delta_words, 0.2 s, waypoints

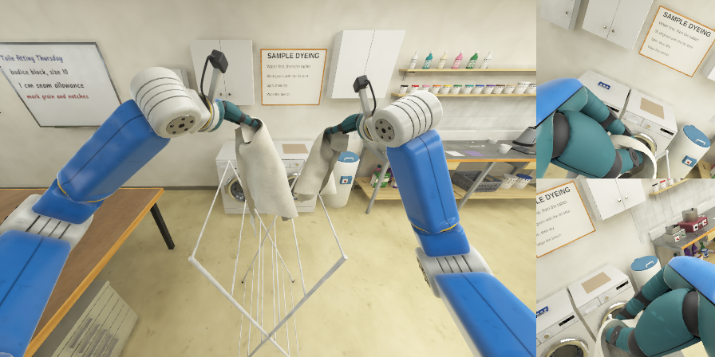R 182 160 503, -59 49 65, 74 1 67, 0, tips 17 41 124, 17 55 125, 6 45 63. L -39 121 454, 78 44 45, 51 -1 -86, 0, tips 14 -42 123, 17 -56 125, 6 -45 62. Base. Head 0 32. Camera 1742, 0 54 84, 100 0 0

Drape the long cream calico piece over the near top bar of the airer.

R up 3 near 6 tipaway 0t500512496i502485494m500500500 L left 1 up 3 near 6 tipaway 0t502488496i501515493m500499500 B507497505 E501500
